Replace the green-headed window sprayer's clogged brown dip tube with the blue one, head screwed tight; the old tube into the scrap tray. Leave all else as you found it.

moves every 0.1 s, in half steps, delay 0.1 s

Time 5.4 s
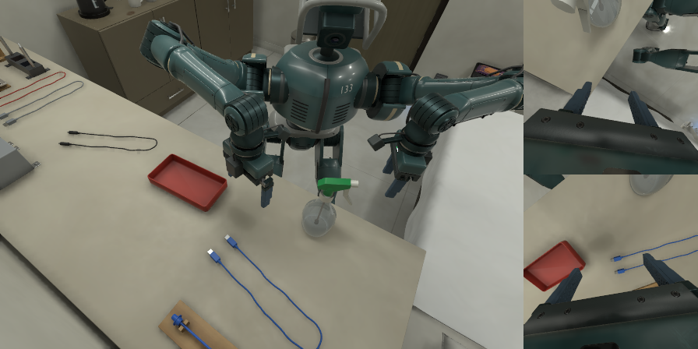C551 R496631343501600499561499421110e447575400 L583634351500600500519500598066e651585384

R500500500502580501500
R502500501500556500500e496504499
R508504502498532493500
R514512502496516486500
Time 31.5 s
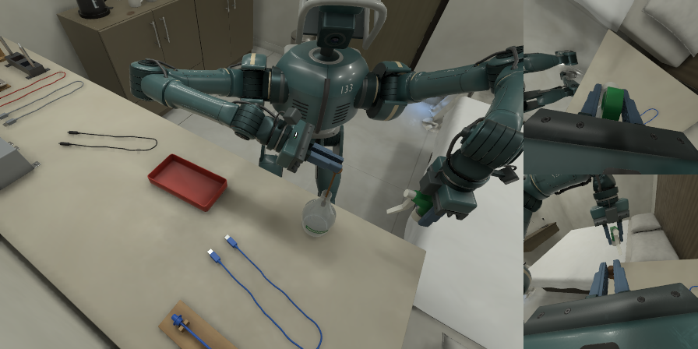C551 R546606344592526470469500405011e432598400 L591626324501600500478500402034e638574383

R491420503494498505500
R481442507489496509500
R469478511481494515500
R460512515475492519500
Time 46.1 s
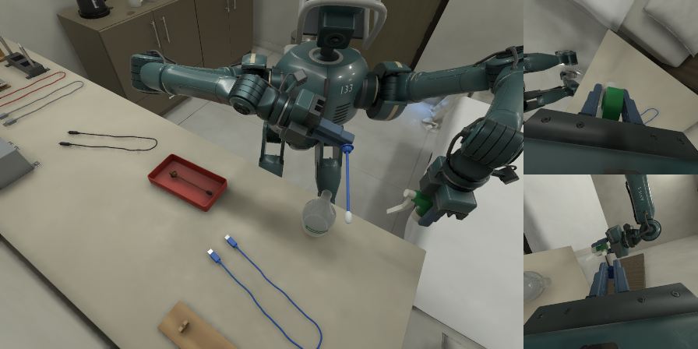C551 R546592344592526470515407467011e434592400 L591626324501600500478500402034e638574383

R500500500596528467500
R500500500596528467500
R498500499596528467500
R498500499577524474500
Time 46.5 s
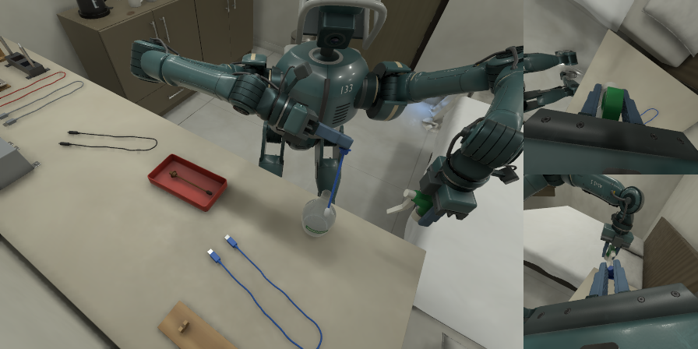C551 R546592344592526470484455412011e435586404 L591626324501600500478500402034e638574383

R500500500554516481500
R500500500528508490500
R501500498509502497500
hold
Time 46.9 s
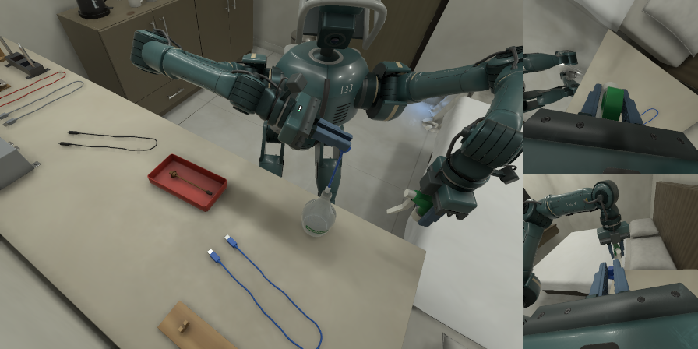C551 R546592344592526470469499405011e436582406 L591626324501600500478500402034e638574383

hold
hold
R503512505
R505526506
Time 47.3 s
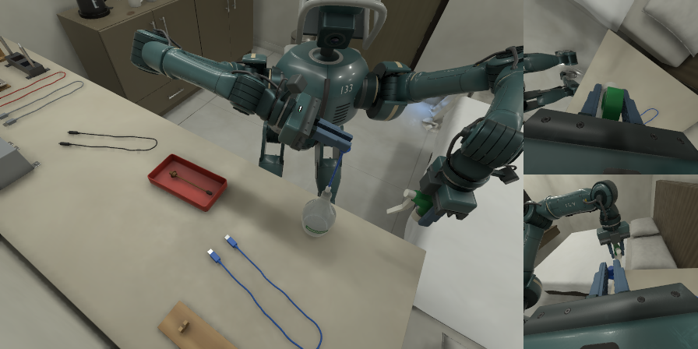C551 R547592344592526470469500405011e436582406 L591626324501600500478500402034e638574383

R503544503
R501560503
R499576502
R498584499
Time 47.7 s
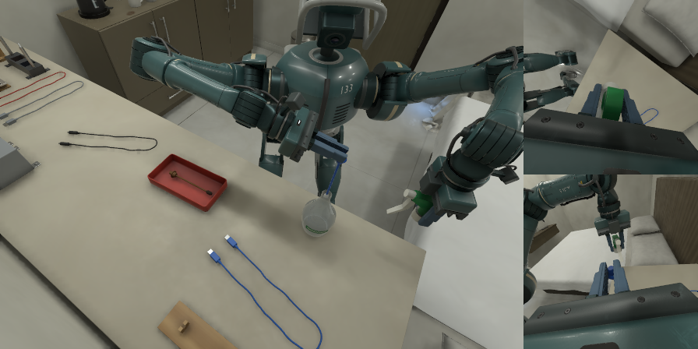C551 R547603345592526470469500405011e435586404 L591626324501600500478500402034e638574383

R498588499
R499586502502500501500
R500568500
R500548500
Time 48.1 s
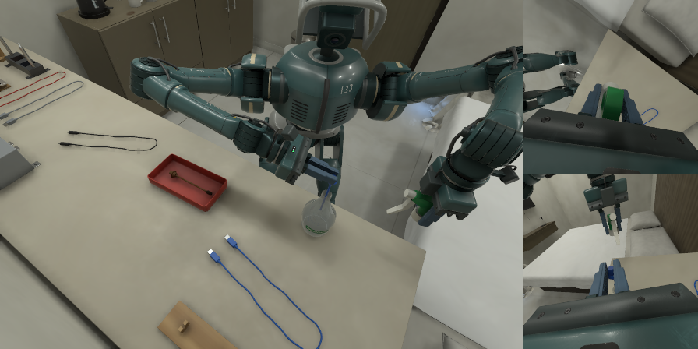C551 R547622345592525470469501405011e433596400 L591626324501600500478500402034e638574383

R500530500
R500516500
R500506500
hold
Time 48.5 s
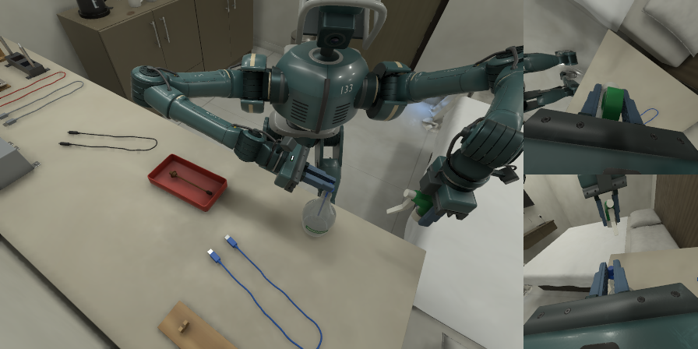C551 R547627344592526470469500405011e432601398 L591626324501600500478500402034e638574383

hold
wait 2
R499510502
R499520502
R498524499
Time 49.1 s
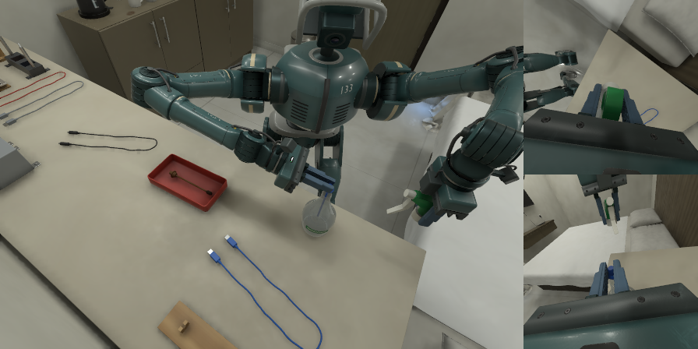C551 R547629345592526470469500405011e432601398 L591626324501600500478500402034e638574383

R500522500
R500514500
R500508500500500500520
hold
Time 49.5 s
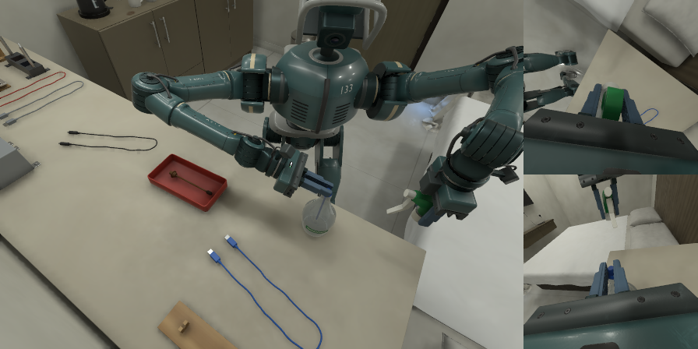C551 R547633344592526470469500405011e432604397 L591626324501600500478500402034e638574383

hold
hold
hold
hold
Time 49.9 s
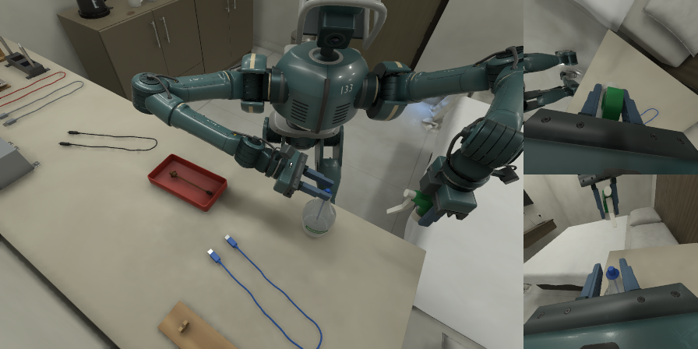C551 R547633344592526470469500405031e432605396 L591626324501600500478500402034e638574383

hold
hold
hold
hold
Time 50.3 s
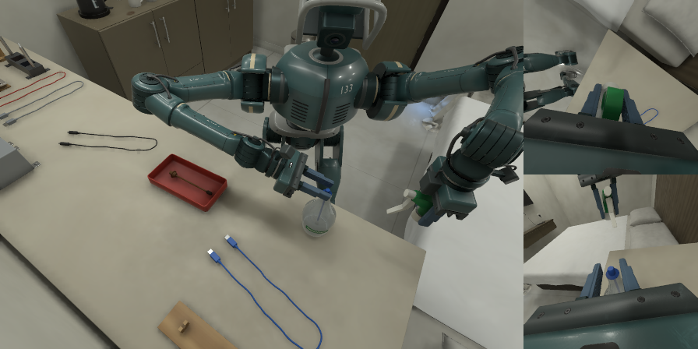C551 R547633344592526470469500405031e432605396 L591626324501600500478500402034e638574383

hold
hold
hold
hold
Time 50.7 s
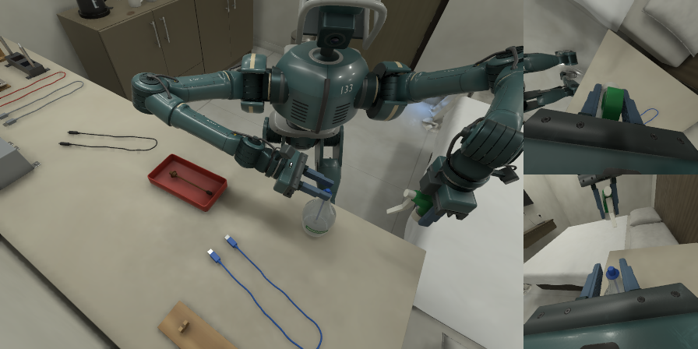C551 R547633344592526470469500405031e432605396 L591626324501600500478500402034e638574383

hold
hold
hold
hold
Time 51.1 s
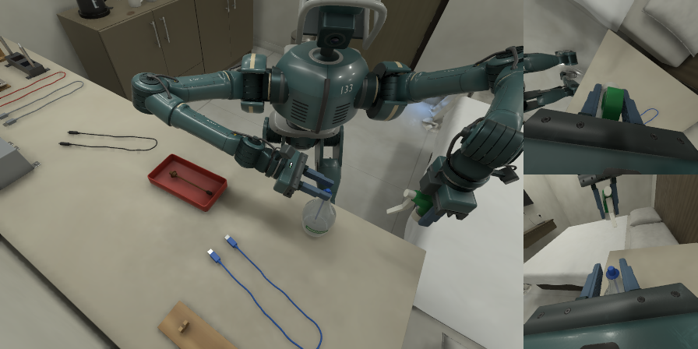C551 R547633344592526470469500405031e432605396 L591626324501600500478500402034e638574383

hold
hold
hold
hold
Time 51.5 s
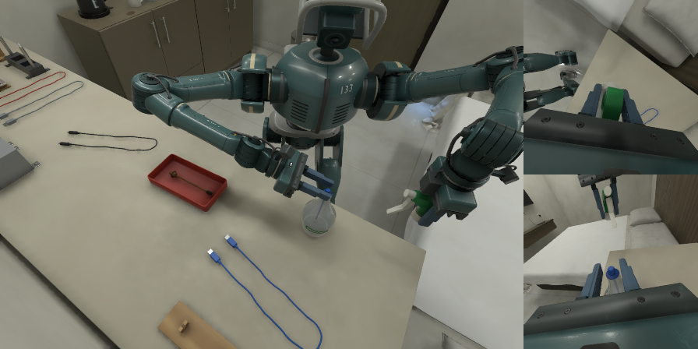C551 R547633344592526470469500405031e432605396 L591626324501600500478500402034e638574383

hold
R484506505501500504540
R467518513502500507540
R450542518503500511540
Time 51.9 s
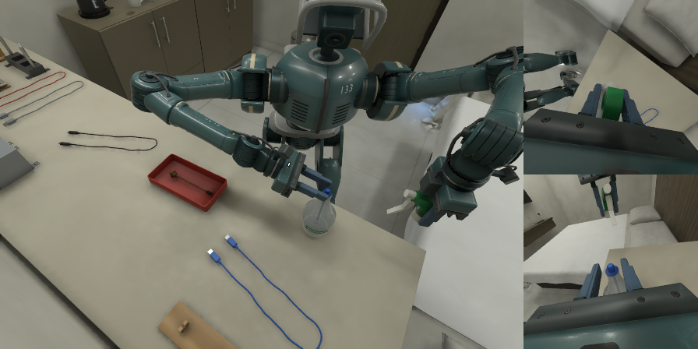C551 R544634345591528470469500405040e431604398 L591626324500600500478500402034e638574383

R443570520505500516540
R455592515507500519540
R476604509507498519540 L497500501
R499600502505498516538 L482500505
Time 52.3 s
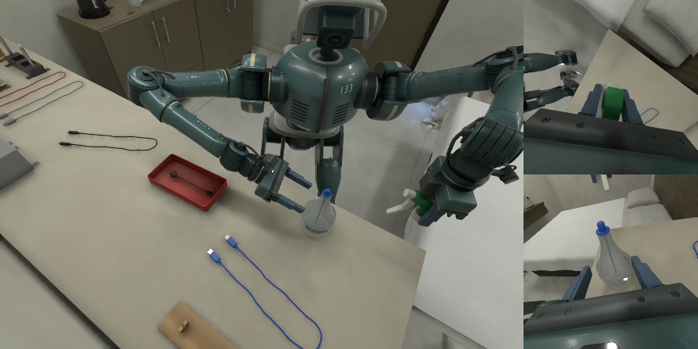C551 R534650349587539471469500405076e427605404 L591626324501600500478500402034e638574383

R516586495505500512500 L461500511
R538558487502500507500 L433500521
R554536481501500504500 L412498527
R557522480 L401498530
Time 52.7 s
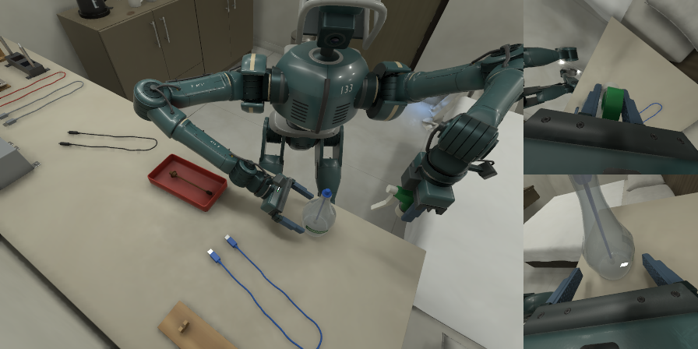C551 R540666347584546473469500405110e432608394 L580626328501600500478500402034e633573382

R547514483 L400500532499500502500
R531510489 L398500531e432484496
R516504495 L401500530
L408502528
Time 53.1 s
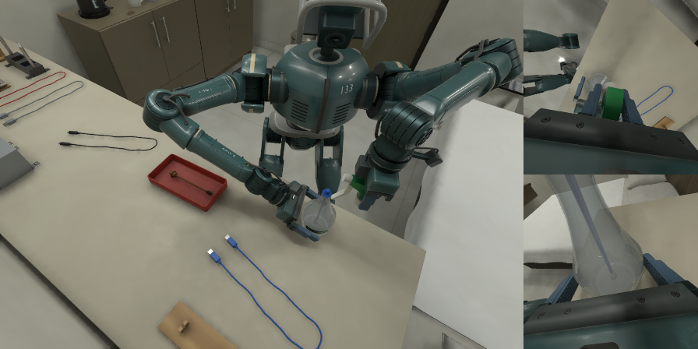C551 R549670344584547473469500405110e441609384 L558626334500600500478500402034e620570380

R503500499500500500477 L421506526
L440506519
R500500500 L456508513
L472506508
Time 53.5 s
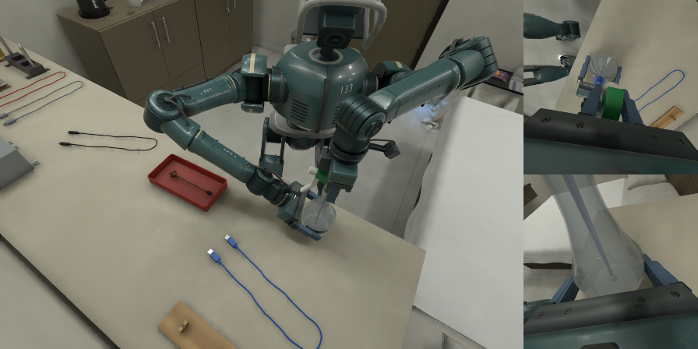C551 R550669343584547473469500405095e442609384 L542628339500600500478500402034e607569379

L486504504
hold
R500500500500500500494 L500500500
hold
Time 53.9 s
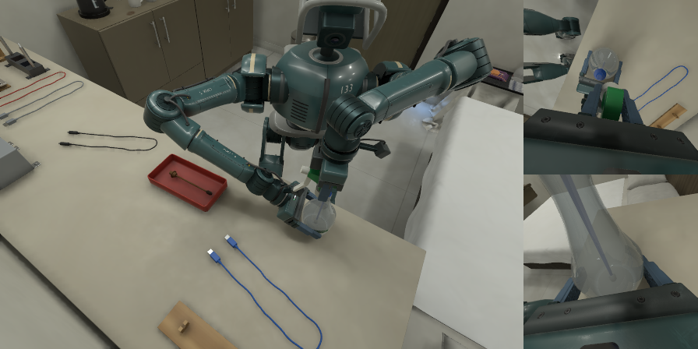C551 R550669343584547473469500405091e442609384 L539628340500600500478500402034e604570379

hold
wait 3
L516502516501500504500
L533508529505500512500
L531518527507500519500
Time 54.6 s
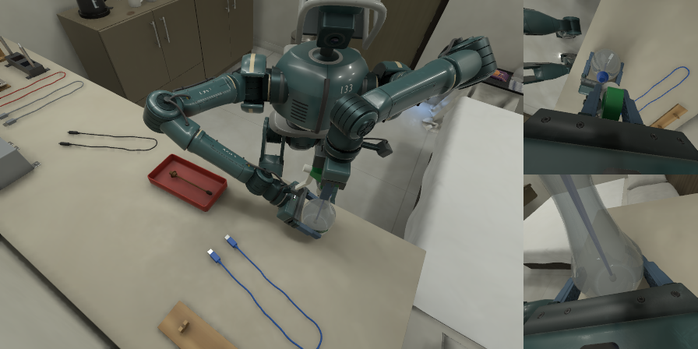C551 R550669343584547473469500405091e442609384 L541629342498600501478500402034e606569379

R500500500 L519528514507500519500
L506528506506500514500
L502520501503500509500
L500516500
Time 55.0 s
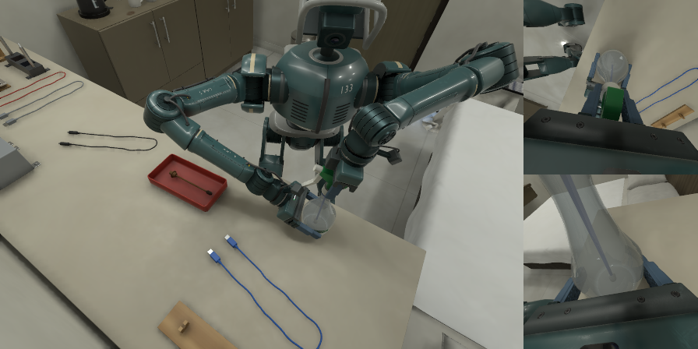C551 R550669344584547473469500405091e442609384 L545634345485599505478502402034e619571379

L500514500
L497510501500500500500
L496508501
L496508501
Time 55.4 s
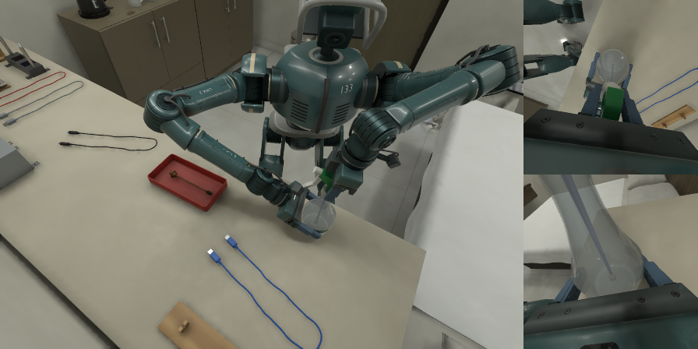C551 R550669344584547473469500405091e442609384 L545636345484599505478501402034e620572378

L495504503
L495504503499500491500
L496504501495500482500
L497504501493500477500
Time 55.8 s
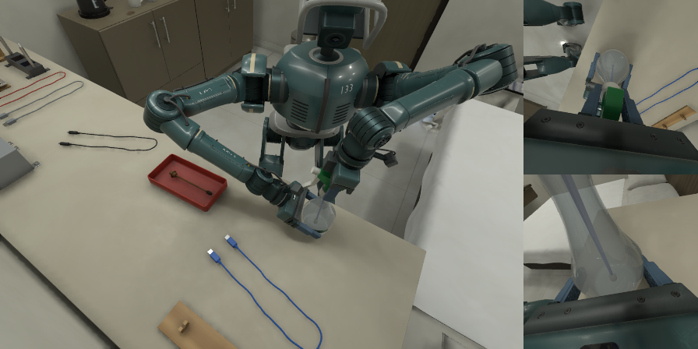C551 R550669344584546473469500405091e441609384 L544636345488599504478501402034e618572378

L498502499494500479500
L500504500495502488500
L503508499
L504506499500500500500
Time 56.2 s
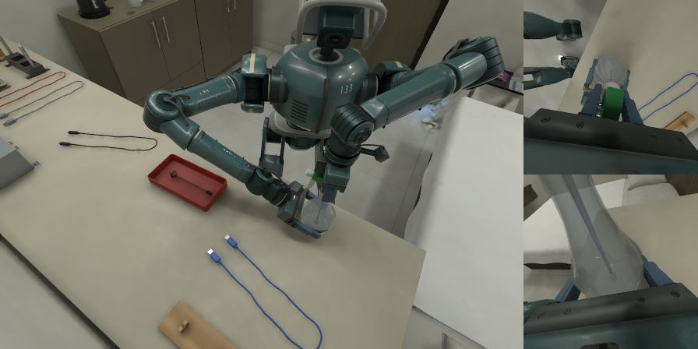C551 R550669344584546473469500405091e442609384 L544637345500600500478500403034e610569379

hold
hold
L503506499501522498500
L503504499501548498500
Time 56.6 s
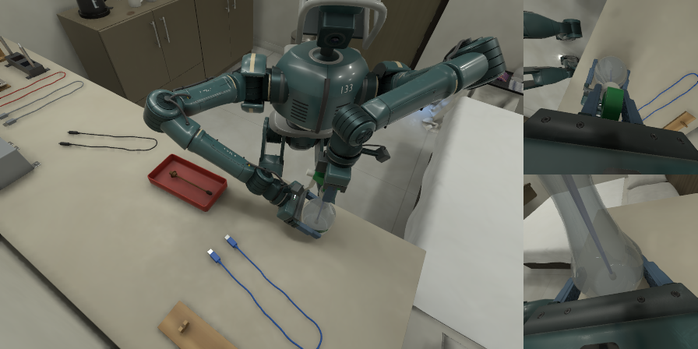C551 R550669344584547473469500405091e442608384 L544637345500600500476500403034e611569379

L502504501501574498500
L502504501501594498500
L500504500500604500500
L503504499500606500500e510524482
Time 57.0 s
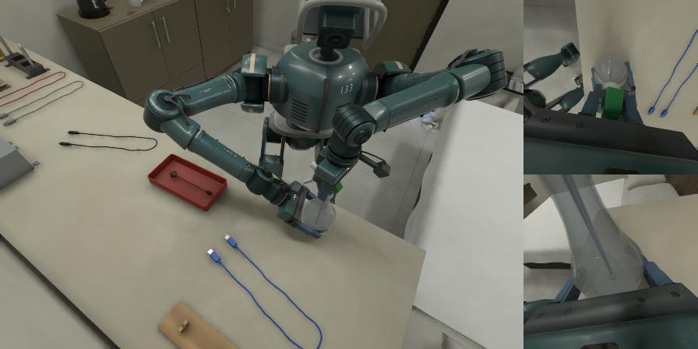C551 R550669344584547473469500405091e442609384 L544637345500600500426500433034e613574376

L502504501500606500500
L500504500500606500500
L500504500500606500500
L502504501500606500500
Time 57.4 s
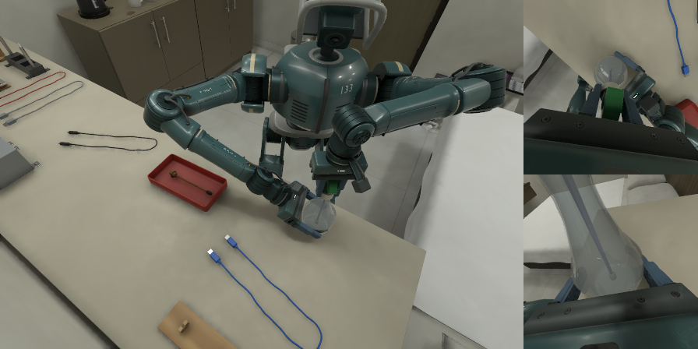C551 R550669344584547473469499405091e442608384 L544637345500600500400500505034e615579372

L502504501500606500500
L502504501500606500500
L502504501500606500500e506522487
L502504501500606500500
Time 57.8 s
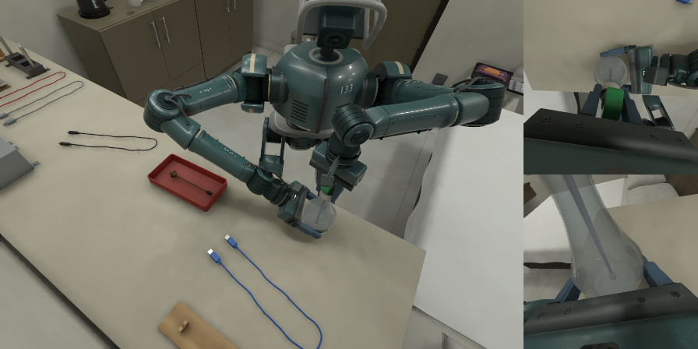C551 R550670344584547473469499405090e442608384 L544638345500600500433500574034e616585368

L502504501500606500500
L501504498500606500500
L501504498500606500500
L503504499500606500500e502518492
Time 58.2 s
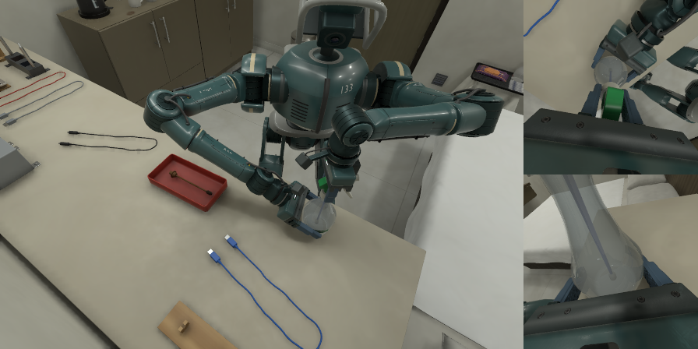C551 R550669344584547473469500405090e442608384 L544638345500600500505500600034e617590365

L503504499500606500500
L503504499500606500500
L501504498501606498500
L501504498501606498500
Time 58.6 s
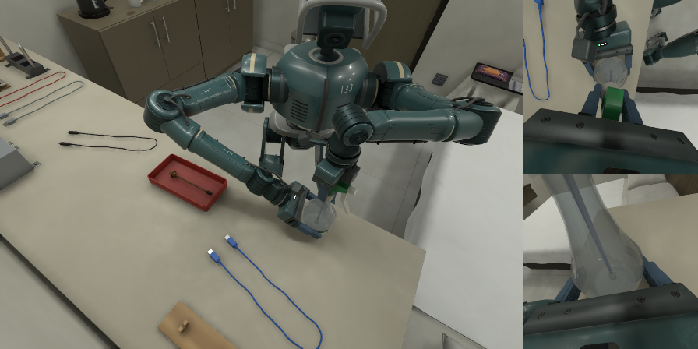C551 R550669343584546473469500405090e442609384 L544638345500600500575500567034e617594364

L503504499500606500500
L503504499500602500500
L503504499501584498500e499512496
L501504498501560498500
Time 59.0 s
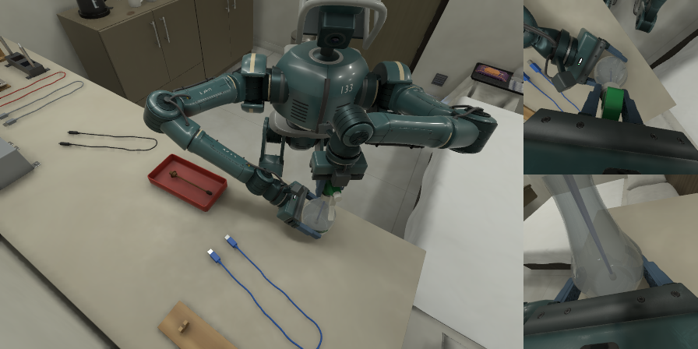C551 R550669343584546473469501405090e442609384 L544638345499600500600501497034e617599362

L501504498501532498500
L501504498501512498500
hold
hold
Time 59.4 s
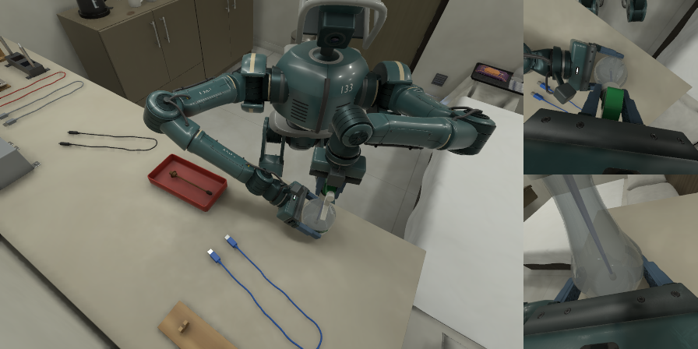C551 R550669343584546473469501405090e442609384 L544638345500600500597500477034e616600362

R500500500499500502511 L503502499501498498500
L503500499501494498500
R500500500 L502500501500476500500
L500500500500454500500
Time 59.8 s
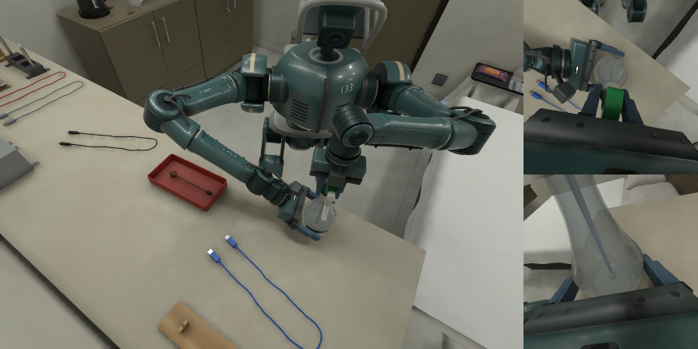C551 R550669344584547473469501405101e442609384 L544638345500600500598500481034e616600362

L500500500500428500500
L500500500500408500500e502480507
L500500500500398500500
L500500500500396500500
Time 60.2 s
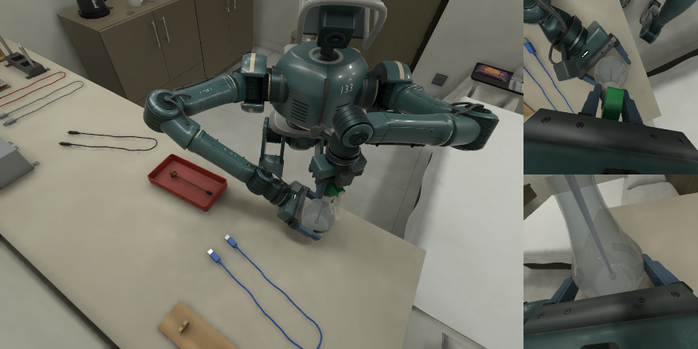C551 R550669344584547473469501405101e442608384 L544638345500600500592500538034e617597363

L500500500500396500500
L502500501500396500500
L502500501500396500500e501476511
L500500500500398500500
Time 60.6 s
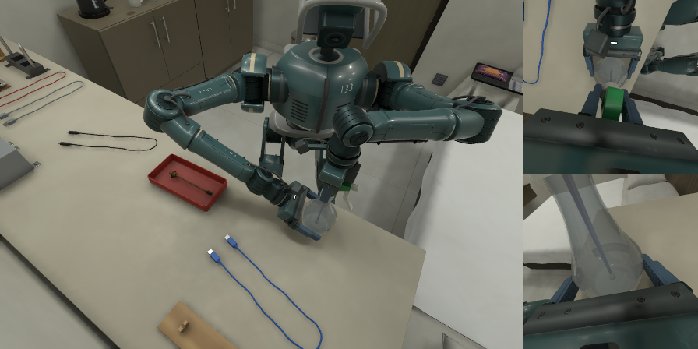C551 R550669344584547473469501405101e442608384 L544638345500600500538500593034e617593364

L500500500500396500500
L500500500500396500500
L500500500500396500500
L498500499500396500500e496472513
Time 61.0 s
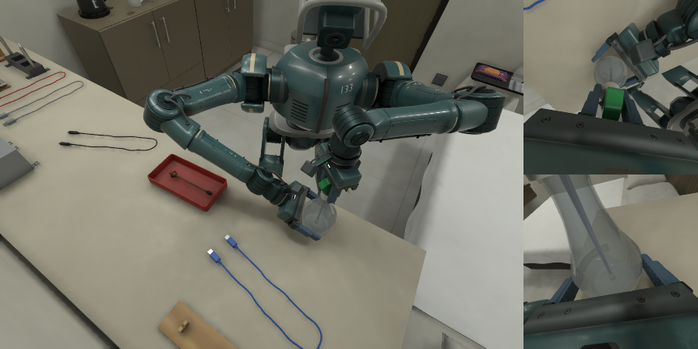C551 R550669344584547473469501405101e442608384 L544638345500600500462500592034e617589366

L500500500500396500500
L500500500500398500500
L500500500500396500500
L500500500498396499500
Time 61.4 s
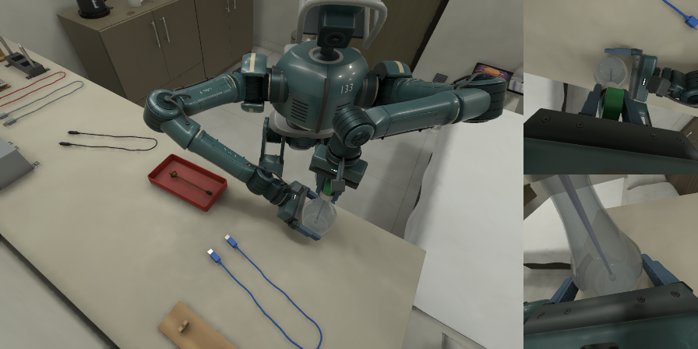C551 R550669344584547473469500405101e442608384 L544638345500600500408500538034e616583369

L500500500498396499500
L500500500500398500500e492470520
L500500500500396500500
L500500500498396499500
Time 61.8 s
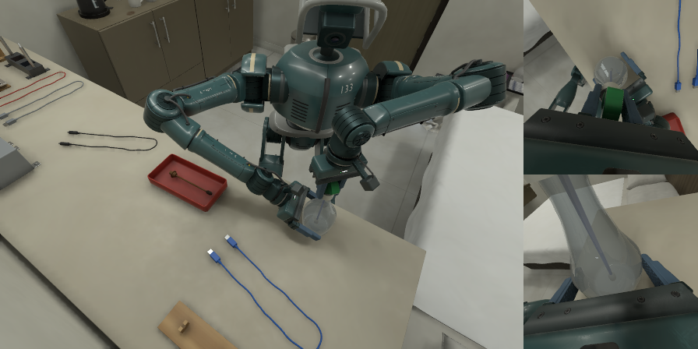C551 R550669344584547473469501405101e442608384 L544638345500600500408500462034e615578372

L500500500498398499500
L500500500500400500500
L500500500500418500500
R500500500500500500485 L500500500498442499500
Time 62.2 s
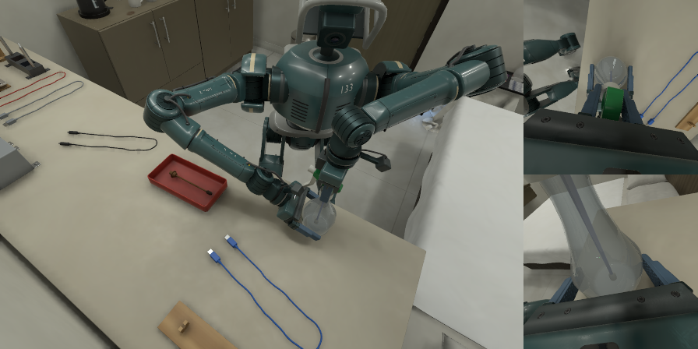C551 R550669344584547473469501405101e442608384 L544638345500600500459500409034e612572377

L500500500500470500500
L501500498500496500500
L500500500500522500500
L500502500500546500500
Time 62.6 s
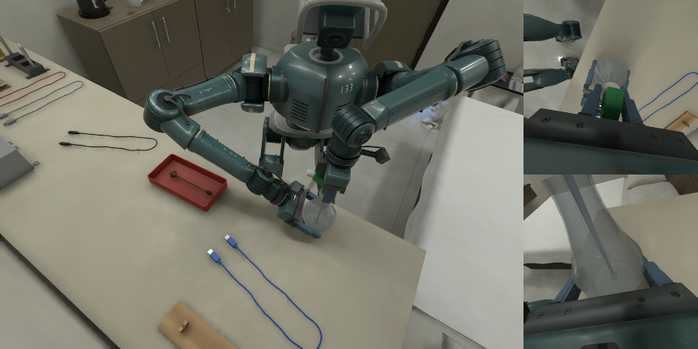C551 R550669344584547473469501405091e442608384 L544638345500600500474500403034e611570378

R500500500498500499494 L500502500502574501500
L500504500502594501500
L500504500500602500500e510524482
L499504502500604500500
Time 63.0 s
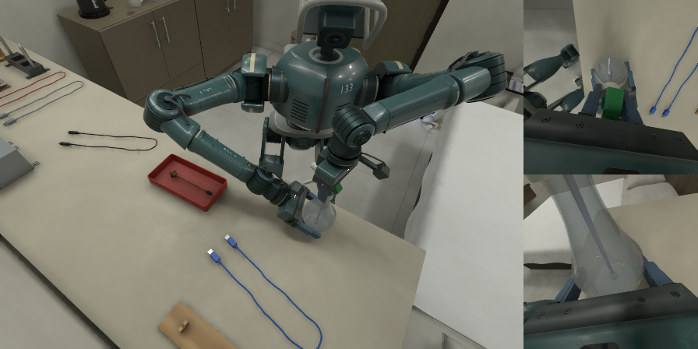C551 R550669344584547472469500405090e442608384 L544638345500600500425500434034e613574375

L499504502502604501500
L500504500502604501500
L500504500502604501500
L500504500502604501500
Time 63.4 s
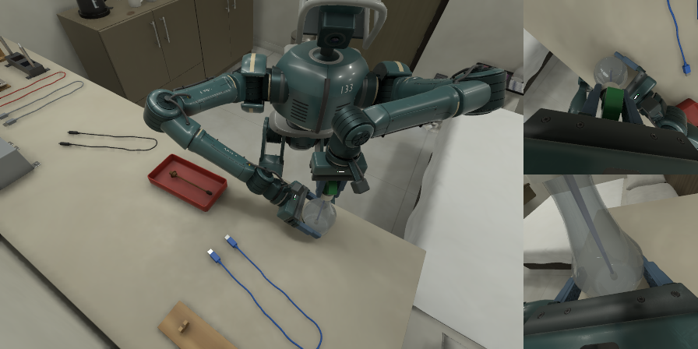C551 R550669344584547472469500405090e442608384 L544638345500600500400500506034e615580371

L500504500500604500500e506522487
L499504502500604500500
L499504502500604500500
L500504500502606501500
